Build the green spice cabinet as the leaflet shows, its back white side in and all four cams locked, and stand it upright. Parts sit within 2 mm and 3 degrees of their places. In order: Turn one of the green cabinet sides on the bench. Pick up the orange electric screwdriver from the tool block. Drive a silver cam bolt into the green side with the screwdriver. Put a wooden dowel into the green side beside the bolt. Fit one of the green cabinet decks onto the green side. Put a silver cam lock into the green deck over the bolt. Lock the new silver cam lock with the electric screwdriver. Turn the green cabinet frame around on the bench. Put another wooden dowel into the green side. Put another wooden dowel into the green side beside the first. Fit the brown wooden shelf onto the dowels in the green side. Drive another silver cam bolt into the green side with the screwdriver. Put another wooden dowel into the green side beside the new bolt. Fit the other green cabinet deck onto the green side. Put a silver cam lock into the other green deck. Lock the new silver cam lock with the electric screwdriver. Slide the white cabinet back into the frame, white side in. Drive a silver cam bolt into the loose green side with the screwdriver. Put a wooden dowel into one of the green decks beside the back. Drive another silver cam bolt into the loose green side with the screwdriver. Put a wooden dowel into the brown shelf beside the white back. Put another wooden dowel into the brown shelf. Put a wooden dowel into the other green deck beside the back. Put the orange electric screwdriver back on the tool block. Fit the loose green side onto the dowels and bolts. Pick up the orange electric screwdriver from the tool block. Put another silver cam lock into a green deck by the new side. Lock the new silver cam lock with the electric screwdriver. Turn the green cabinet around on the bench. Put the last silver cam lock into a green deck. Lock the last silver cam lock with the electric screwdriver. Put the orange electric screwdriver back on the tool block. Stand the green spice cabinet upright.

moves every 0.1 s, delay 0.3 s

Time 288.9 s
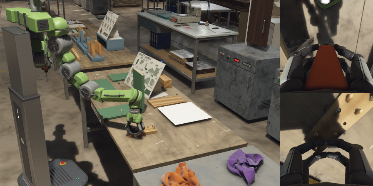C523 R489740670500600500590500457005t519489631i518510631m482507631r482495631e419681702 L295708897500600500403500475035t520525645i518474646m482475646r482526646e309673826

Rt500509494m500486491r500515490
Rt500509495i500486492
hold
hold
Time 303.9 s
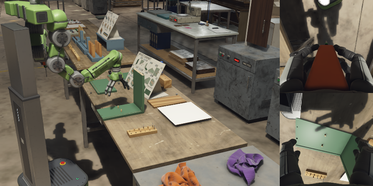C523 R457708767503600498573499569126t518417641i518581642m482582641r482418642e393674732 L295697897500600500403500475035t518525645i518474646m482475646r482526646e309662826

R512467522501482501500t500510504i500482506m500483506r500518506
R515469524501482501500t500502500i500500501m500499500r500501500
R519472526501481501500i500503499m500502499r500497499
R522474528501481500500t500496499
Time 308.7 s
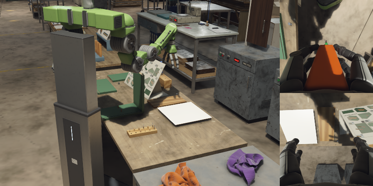C523 R551670798500600500463500593126t518420643i518580643m482580643r482421643e509632738 L344697829500600500415500447035t520525645i518474646m482475646r482526646e378662766

hold
hold
hold
R500499497
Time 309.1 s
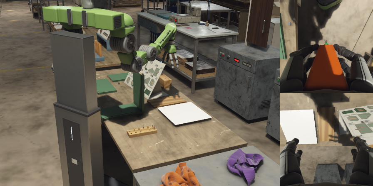C523 R551670798501600500463501593126t518420643i518580643m482580643r482421643e509632738 L343697829500600500415500447035t520525645i518474646m482475646r482526646e378662766

hold
hold
hold
R497510493
R494522487e492512488 Le500500501
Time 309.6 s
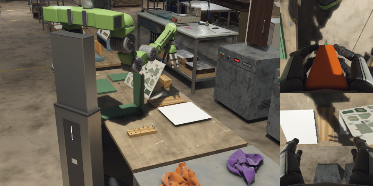C523 R551670798501600500463501593126t518420643i518580643m482580643r482421643e509632738 L343697829500600500415500447035t520525645i518474646m482475646r482526646e378662766

R491533482499500500500e488519483
R490541480e488528482
R491548483
R495548489
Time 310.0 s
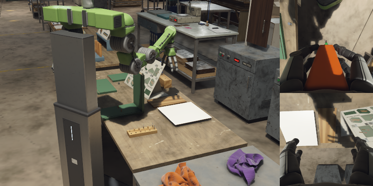C523 R549676795501600500463501593126t518420643i518580643m482580643r482421643e507635735 L343697829500600500415500447035t520525645i518474646m482475646r482526646e378662766

R501549498
R506550505
R510548512501501500500 L501498499
R512544517
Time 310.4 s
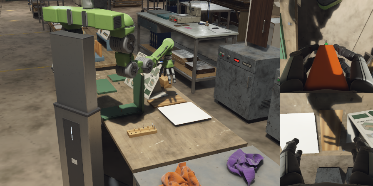C523 R546697789501600499463502593126t518420643i518580643m482580643r482421643e502649728 L343697829500600500415500447035t520525645i518474646m482475646r482526646e378662766

R511535516
R509524512502500500500
R505512506
hold
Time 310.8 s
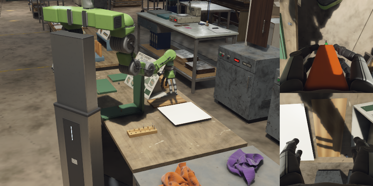C523 R550718795500600498464502593126t518420643i518580643m482580643r482421643e505656732 L343697829500600500415500447035t520525645i518474646m482475646r482526646e378662766

hold
hold
hold
hold
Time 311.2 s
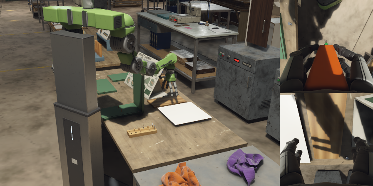C523 R551723798500600500464500593126t518420643i518580643m482580643r482421643e507656735 L343697829500600500415500447035t520525645i518474646m482475646r482526646e378662766

R501500500
hold
hold
hold
hold
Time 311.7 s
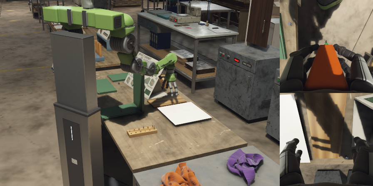C523 R552723798500600500464500593126t518420643i518580643m482580643r482421643e507656735 L343697829500600500415500447035t520525645i518474646m482475646r482526646e378662766

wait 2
R500504499
R500510499
R500519499
R500526498
R500525498
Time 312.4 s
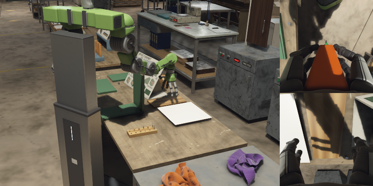C523 R552724798500600500464500593126t518420643i518580643m482580643r482421643e507656735 L343697829500600500415500447035t520525645i518474646m482475646r482526646e378662766

R500521498
R500516499
R500513499
R500511498
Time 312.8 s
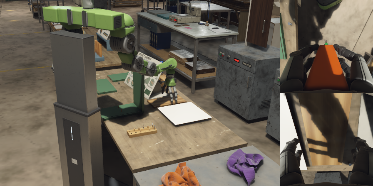C523 R551734798500600500464500593126t518420643i518580643m482580643r482421643e508657736 L343697829500600500415500447035t520525645i518474646m482475646r482526646e378662766

R500509498
R500505498
hold
hold
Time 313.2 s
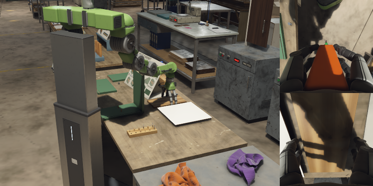C523 R551740798500600500464500593126t518420643i518580643m482580643r482421643e509657737 L343697829500600500415500447035t520525645i518474646m482475646r482526646e378662766

Rt500507503i500497502m500497502r500501501
Rt500509503i500491503m500492503r500507503
Rt500510502i500487503m500488503r500511503
Rt500508501m500489502r500511503
Rt500498500i500499501m500496501r500508501
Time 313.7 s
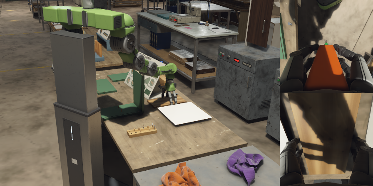C523 R551742798500600500464500593126t518421644i518579644m482580643r482420643e509657737 L343697829500600500415500447035t520525645i518474646m482475646r482526646e378662766

Rt500505502i500479505m500480505r500520505
Rt500520505i500457505m500458505r500541505
Rt500535505i500439499m500440500r500559501
Ri500442499m500443500r500560501
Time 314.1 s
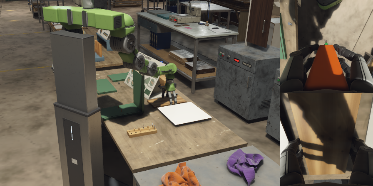C523 R551742798500600500464500593126t518427646i518572646m482572646r482429645e509657737 L343697829500600500415500447035t520525645i518474646m482475646r482526646e378662766

Ri500443499
hold
Ri500444500m500444500
Rt500533505i500445500m500445500r500558501
hold
Rt500532505i500446500m500446501r500557501 Lt498469485i501543478m501543477r501457477
hold
R500496498
R500491498
R500484499
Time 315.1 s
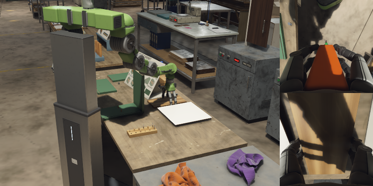C523 R551742798500600500464500593124t518429647i518568647m482568647r482429646e509657737 L343697829500600500415500447035t519525645i518474646m482475646r482526646e378662766

R500478499
R500472499
R500470499
R500477499i500447501m500447501
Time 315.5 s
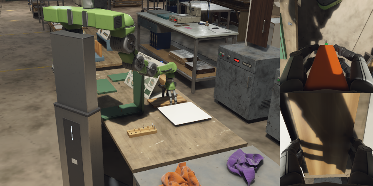C523 R551739798500600500464500593124t518429647i518568647m482569647r482429646e508658736 L343697829500600500415500447035t518525645i518474646m482475646r482526646e378662766

R500486499
R501492499
hold
hold
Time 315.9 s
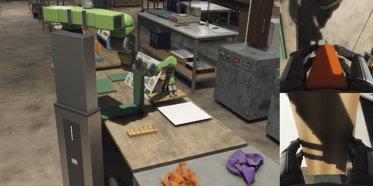C523 R551728798500600500464500593124t518429647i518568647m482569647r482429646e507657735 L343697829500600500415500447035t518525645i518474646m482475646r482526646e378662766

hold
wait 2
R499498498
hold
hold
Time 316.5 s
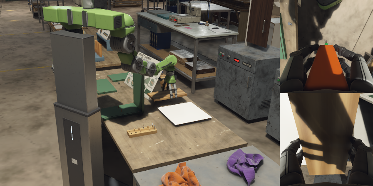C523 R551727798500600500464500593124t518429647i518568647m482569647r482429646e507657735 L343697829500600500415500447035t518525645i518474646m482475646r482526646e378662766

R500498498
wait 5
R501494495500502500500
R503488490500505500500
R507480482500509500500
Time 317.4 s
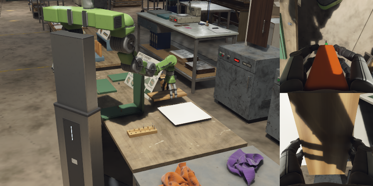C523 R551727798500600500464500593124t518429647i518568647m482569647r482429646e507657735 L343697829500600500415500447035t518525645i518474646m482475646r482526646e378662766

R510472476500513500500
R511466471500515501500
R512463468500517501500
R513462467499518501500
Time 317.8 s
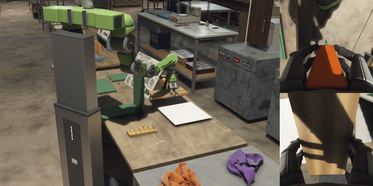C523 R553721793501600500474500596124t518429647i518568647m482569647r482429646e507658732 L343697829500600500415500447035t518525645i518474646m482475646r482526646e378662766

R513463467499518501500
R513462467499518500500
R513462467499517500500
R513462467499517501500
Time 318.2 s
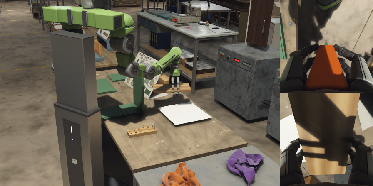C523 R559705780500600500499500600124t518429647i518568647m482569647r482429646e507658724 L343697829500600500415500447035t518525645i518474646m482475646r482526646e378662766

R513462468500518501500
R512465470500516501500
R510469473499514501500
R507477480499510500500
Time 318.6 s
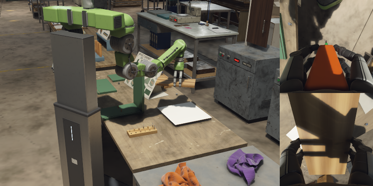C523 R564690766500600500526500597124t518429647i518568647m482569647r482429646e508652718 L343697829500600500415500447035t518525645i518474646m482475646r482526646e378662766

R505486488499506500500
R502493494499503501500
Re496481497
R500498498500500500500
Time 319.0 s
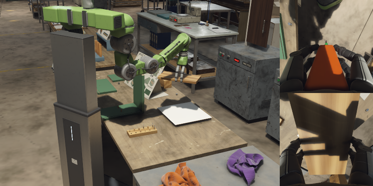C523 R568679756501600500543500590124t518429647i518568647m482569647r482429646e510644714 L343697829500600500415500447035t518525645i518474646m482475646r482526646e378662766

R500498498
B499500499
B493501494
B481503486
B468505475
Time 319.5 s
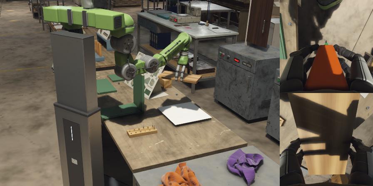C523 R568678755500600499545501590124t518429647i518568647m482569647r482429646e510642713 L344697829500600500415500447035t518525645i518474646m482475646r482526646e378662766

B457506466
B447508460
Ri500448501m500448501r500558501 B441510456
B440510453
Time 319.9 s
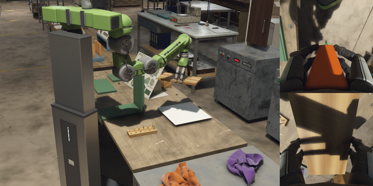C523 R567678745500600499548501588124t518429647i518568647m482569647r482429646e505642704 L345698828499600499413499451035t518525645i518474646m482475646r482526646e375662762

B441510453
R501500504500500500500 B445510457
B452508462
B463506470
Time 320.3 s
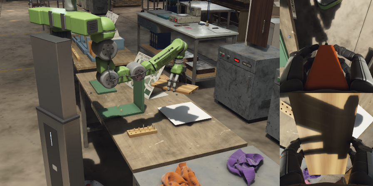C523 R552677705500600500559500580124t518429647i518568647m482569647r482430646e488642675 L343697817500600500407500462035t518525645i518474646m482475646r482526646e367662749

B474504479
B486502490
hold
hold
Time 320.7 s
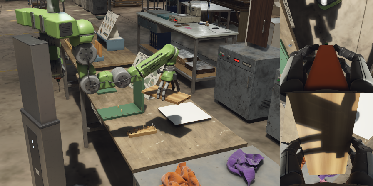C523 R537677675500600500569500573124t518429647i518568647m482569647r482430646e470643652 L343697810500600500404500474035t518525645i518474646m482475646r482526646e358662740

Lt500469485i499543478m499543477r499457477
Li499543478m499543477r499457477
Li499543478m499543477r499457477
Li499543478m499543477r499457477
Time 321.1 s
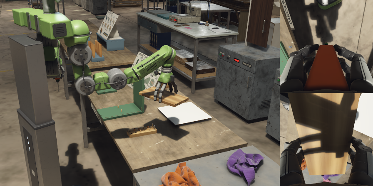C523 R534678671500600500570500572124t518429647i518568647m482569647r482430646e466643648 L343697809500600500403500475035t518525645i518474646m482475646r482526646e356662739

Li499543478m499543477r499457477
Li499543478m499543477r499457477
Li499543478m499543477r499457477
Li499543478m499543477r499457477
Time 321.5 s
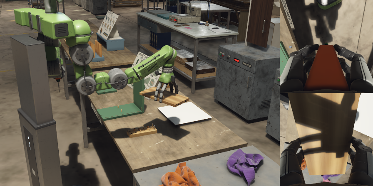C523 R535678671500600500570500572124t518429647i518568647m482569647r482430646e466643648 L343697809500600500403500475035t519525645i518474646m482475646r482526646e356662739

Li499543478m499543477r499457477
L498498498i498543478m499543477r499457477
Li498543478m499543477r498457477
Li498543478m498543477r498457477
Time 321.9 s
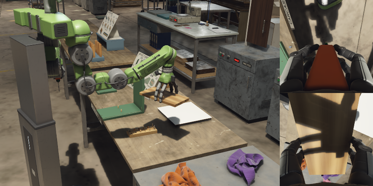C523 R535678671500600499570500572124t518429647i518568647m482569647r482430646e466643648 L343697810500600500403499475035t519525645i518474646m482475646r482526646e356662739

Li498543478m498543477r498457477
Li498543478m498543477r498457477
Li498543478m498543477r498457477
Li498543478m498543477r498457477
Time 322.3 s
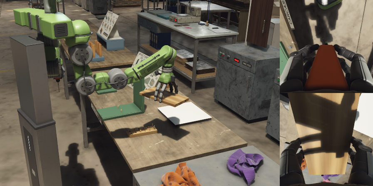C523 R534678671500600500570500572124t518429647i518568647m482569647r482430646e466643648 L343697809500600500403500475035t519525645i518474646m482475646r482526646e356662739

R498498498 Li498543478m498543477r498457477
R496499499499497500500 Li498543478m498543477r498457477
R494501501497494500500i500449501r500559501 Li498543478m498543477r498457477
R491504504495490500500e492498505 Li498543478m498543477r498457477
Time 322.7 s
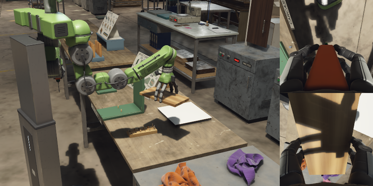C523 R535678671500600500570500572124t518429647i518568647m482569647r482430646e466643648 L343697809500600500403500475035t519525645i518474646m482475646r482526646e356662739

R488505506493487499500 Li498543478m498543477r498457477
R486506507492485499500 Li498543478m498543477r498457477
R485507507492484500500 Li498543478m498543477r498457477
R486506506492483500500i500448501m500447501r500560500 Li498543478m498543477r498457477
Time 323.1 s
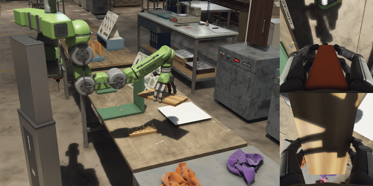C523 R532679671501600495563504578124t518429647i518569647m482569647r482430646e464642649 L343697809500600500403500475035t519525645i518474646m482475646r482526646e356662739

R486506506492483499500e485499504 Li498543478m498543477r498457477e500500501
R486507506492484499500e485499504 Li498543478m498543477r498457477e500501501
R486506507492484500500 Li498543478m498543477r498457477
R486506507491484500500 Li498543478m498543477r498457477
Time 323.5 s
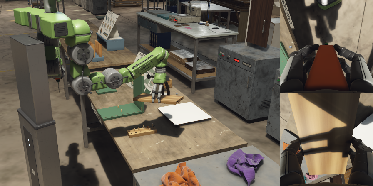C523 R527682675505598483542514590124t518429647i518569647m482569647r482430646e458643652 L343697810500600500403500475035t519525645i518474646m482475646r482526646e356662739

R486506507491484500500 Li498543478m498543477r498457477
R487505507492484500500e489509504 Li498543478m498543477r498457477
R487504507492484500500e489509503 Li498543478m498543477r498457477
R487505507491484500500 Li498543478m498543477r498457477
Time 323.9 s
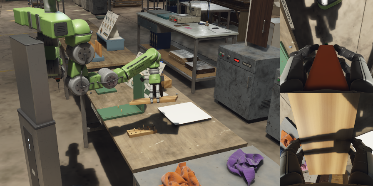C523 R521686678511595472519526595124t518429647i518569647m482569647r482430646e451644653 L343697809500600500403500475035t519525645i518474646m482475646r482526646e356662739

R487504508491484500500 Li498543478m498543477r498457477
R487505508491484500500 Li498543478m498543477r498457477
R487505508491484500500e490509503 Li498543478m498543477r498457477
R487504508490484500500e491509503 Li498543478m498543477r498457477
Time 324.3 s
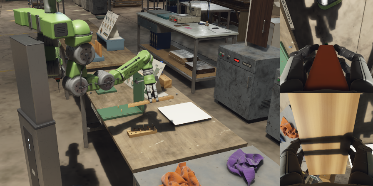C523 R516688681520591463495538592124t518429647i518569647m482569647r482430646e446647655 L343697809500600500403500475035t519525645i518474646m482475646r482526646e356662739

R487504508490485500500 Li498543478m498543477r498457477
R488503509491485500500 Li498543478m498543477r498457477
R488504509491484501500 Li498543478m498543477r498457477
R488503510490484500500 Li498543478m498543477r498457477
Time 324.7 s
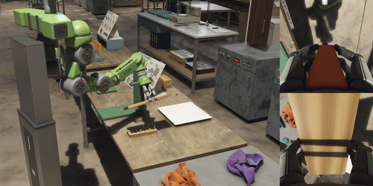C523 R510691685530585457473551582124t518429647i518569647m482569647r482430646e441650655 L343697809500600500403500475035t519525645i518474646m482475646r482526646e356662739

R488503510490485500500 Li498543478m498543477r498457477
R488503510490485500500 Li498543478m498543477r498457477
R489503511490485500500 Li498543478m498543477r498457477
R489503511489485499500 Li498543478m498543477r498457477
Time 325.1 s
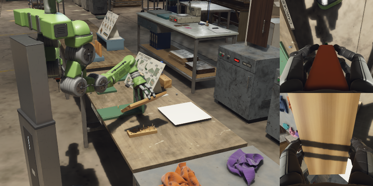C523 R505692690541578453456562564124t518429647i518569647m482569647r482430646e437652656 L343697810500600500403500475035t519525645i518474646m482475646r482526646e356662739

R488502511489485499500 Li498543478m498543476r498457477
R488502511489485500500 Li498543478m498543476r498457477
R490502510490486500500 Li498543478m498543477r498457477
R494501506 Lt500469485i498543478m498543477r498457477
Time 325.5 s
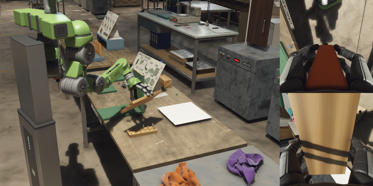C523 R501694696553570452444572541124t518429647i518569647m482569647r482430646e433653657 L343697810500600500403500475035t519525645i518474646m482475646r482526646e356662739

R498500501499498500500 Li498543478m498543477r498457477
Li498543478m498543477r498457477
Li498543478m498543477r498457477
Li498543478m498543477r498457477
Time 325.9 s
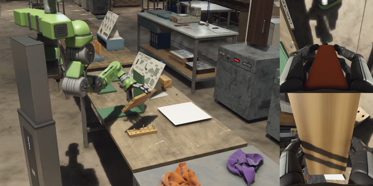C523 R497695700562563453438576520124t518429647i518569647m482569647r482430646e431653657 L343697810500600500403500475035t519525645i518474646m482475646r482526646e356662739

Li498543478m498543477r498457477
R496499502497496499500 Li498543478m498543477r498457477
R492501508492490499500 Li498543478m498543477r498457477
R489502512489486499500 Li498543478m498543477r498457477
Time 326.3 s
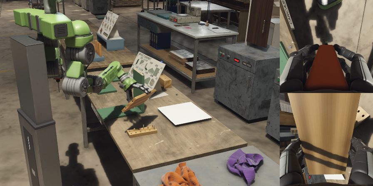C523 R497695701562563454438576520124t518429647i518569647m482569647r482430646e431653657 L343697809500600500403500475035t520525645i518474646m482475646r482526646e356662739

R489501513488485498500 Li498543478m498543477r498457477
R489502513488486498500 Li498543478m498543477r498457477
R489502514488486498500 Li498543478m498543477r498457477
R489501514488486498500 Li498543478m498543477r498457477
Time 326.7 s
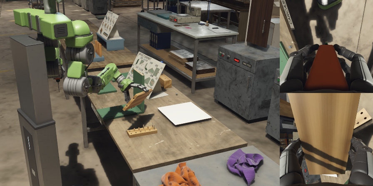C523 R494696705571556457438578501124t518429647i518569647m482569647r482430646e429654658 L343697810500600500403500475035t520525645i518474646m482475646r482526646e356662739

R488501514488486498500 Li498543478m498543477r498457477
R488501514488486498500 Li498543478m498543477r498457477
R489501515488486497500e495499505 Li498543478m498543477r498457477
R489502515488487497500e495499505 Li498543478m498543477r498457477
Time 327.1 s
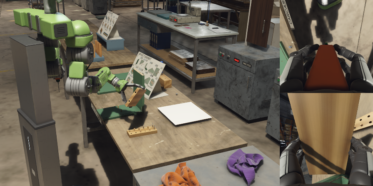C523 R490697712581546463443578473124t518429647i518569647m482569647r482430646e427655659 L343697810500600500403500475035t520525645i518474646m482475646r482526646e356662739

R489502515488487497500e495501505 Li498543478m498543477r498457477
R488501515488486496500e495502504 Li498543478m498543477r498457477
R488501515488486496500 Li498543478m498543477r498457477
R488501516488487496500 Li498543478m498543477r498457477
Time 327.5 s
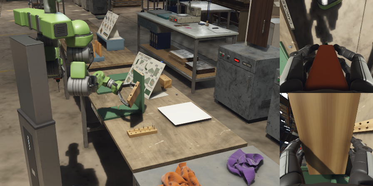C523 R485698720589537473454572448124t518429647i518569647m482569647r482430646e425655661 L343697810500600500403500475035t520525645i518474646m482475646r482526646e356662739

R488500516488487495500 Li498543478m498543477r498457477
R488501516488487495500 Li498543478m498543477r498457477
R488501516488488495500e495506502 Li498543478m498543477r498457477
R487501516488488494500 Li498543478m498543477r498457477
